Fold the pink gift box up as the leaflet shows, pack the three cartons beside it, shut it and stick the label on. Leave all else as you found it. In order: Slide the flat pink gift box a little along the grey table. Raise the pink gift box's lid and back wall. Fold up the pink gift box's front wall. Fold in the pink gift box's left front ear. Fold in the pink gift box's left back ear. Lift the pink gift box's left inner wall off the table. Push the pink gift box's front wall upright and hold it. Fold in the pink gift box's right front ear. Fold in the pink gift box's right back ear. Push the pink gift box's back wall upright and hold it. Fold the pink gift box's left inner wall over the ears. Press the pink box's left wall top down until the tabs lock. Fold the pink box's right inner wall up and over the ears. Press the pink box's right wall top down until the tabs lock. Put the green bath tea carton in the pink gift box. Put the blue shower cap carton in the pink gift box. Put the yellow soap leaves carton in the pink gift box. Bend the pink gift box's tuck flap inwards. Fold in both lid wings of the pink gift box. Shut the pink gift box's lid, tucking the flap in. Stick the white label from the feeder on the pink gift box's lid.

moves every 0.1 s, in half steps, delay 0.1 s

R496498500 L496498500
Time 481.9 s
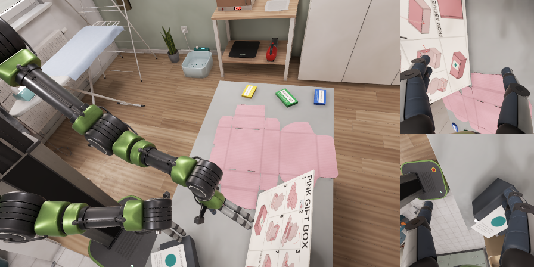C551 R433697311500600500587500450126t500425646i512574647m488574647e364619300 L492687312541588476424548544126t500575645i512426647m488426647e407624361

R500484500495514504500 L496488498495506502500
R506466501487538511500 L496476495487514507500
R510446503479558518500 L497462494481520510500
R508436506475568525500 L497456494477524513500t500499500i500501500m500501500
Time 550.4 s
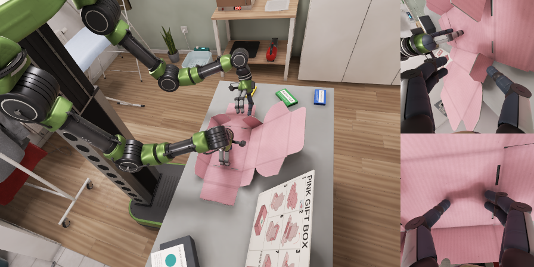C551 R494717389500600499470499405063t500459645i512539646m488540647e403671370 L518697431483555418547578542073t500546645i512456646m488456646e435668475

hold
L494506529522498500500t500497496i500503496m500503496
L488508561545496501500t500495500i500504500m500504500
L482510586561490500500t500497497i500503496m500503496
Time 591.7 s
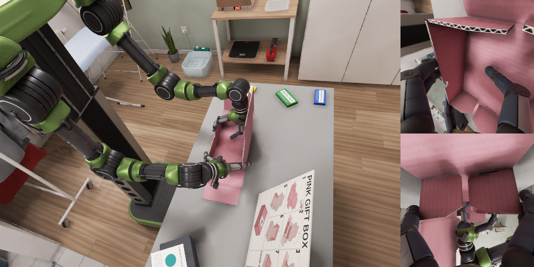C551 R492709379524566571405500533126t500406633i512592635m488592635e379677367 L493711416440579494578558476076t500543645i512451646m488449646e435666459

Rt500503502i500498501m500497502 L502422501494496495500
Rt500505503i500496502m500496502 L500406504491492495500t500502500
L499398511488488493500t500499500i500501500m500501500
Rt500506503i500495502m500494503 L500402525487480491500m500502500
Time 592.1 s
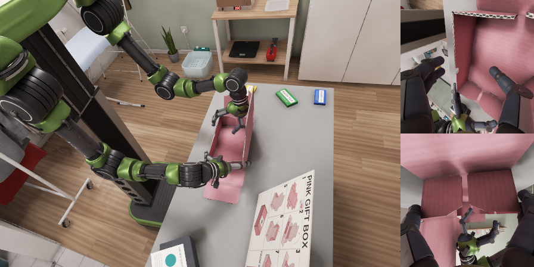C551 R493708379524566571405500532126t500409635i512590636m488591636e379677367 L494698416443581489581554476083t500551645i512451646m488450646e435666459

Ri500496502 L504410540486472488500t500497500i500503500m500503500
L508424563487460486500t500495500i500504500m500504500
L513436579487450486500t500497500
L517450592490442488500t500495500i500504500m500504500
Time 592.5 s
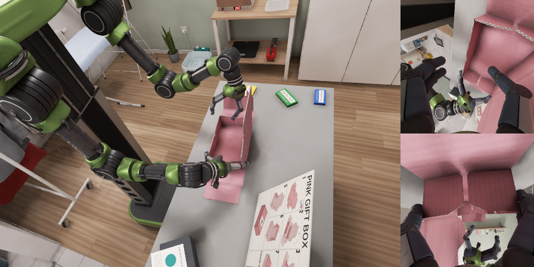C551 R492708379524566571405500532126t500412636i512586638m488589637e379677367 L495683422453584472588546488077t500547645i512453646m488453646e433668464

Rt500502501 L522464600493436492500t500491499i500508500m500508500
L529480608498432495500t500497500i500502500m500503500
L537492614501430498500t500493500i500506500m500506500
L542508614504428502500t500502500i500500501m500500501
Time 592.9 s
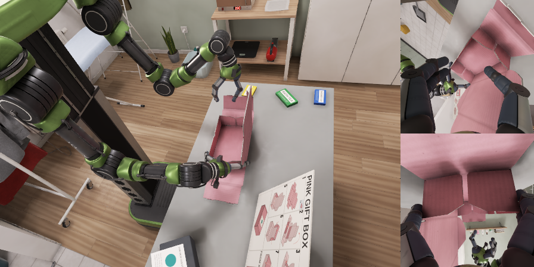C551 R492708379524566571405500532126t500411636i512586638m488589637e379677367 L500677439472584454589541520065t500541645i512459646m488459646e429670471

L543524615504426505500t500499500i500501500
Rt500502501i500499501m500497502 L544542614504424509500t500501500i500501500m500501500
L545554612505424512500t500498501i500503500m500503500
Rt500501501i500498501 L544568606505424512500t500495500i500503500
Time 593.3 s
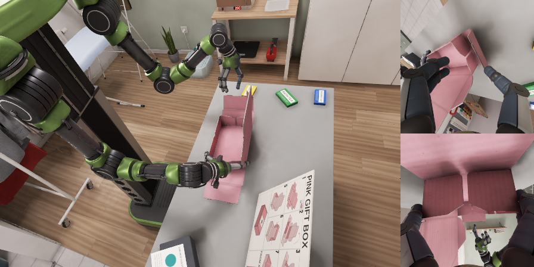C551 R492708379524566571405500532126t500411636i512586638m488589637e379677367 L508682459491584447570543557063t500540645i512460647m488460647e427671477

L538578595503424511500t500497500i500503500m500503500
L529588565499428511500t500496499i500504499m500504499
Rm500498502 L517586532493438510500t500490498i500509499m500509499
L508562506494458508500t500497500i500502500m500502500
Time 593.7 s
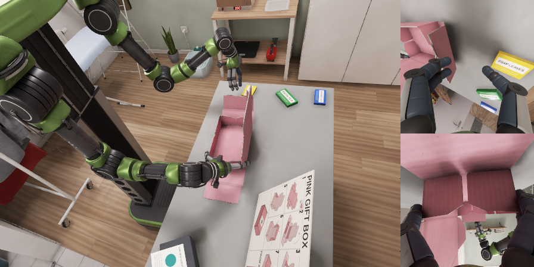C551 R492708379524566571405500532126t500411636i512585639m488588637e379677367 L515695473508584447536547580055t500536645i512464646m488464646e425672481

L503532499t500502501
hold
Li500498500m500498500
hold
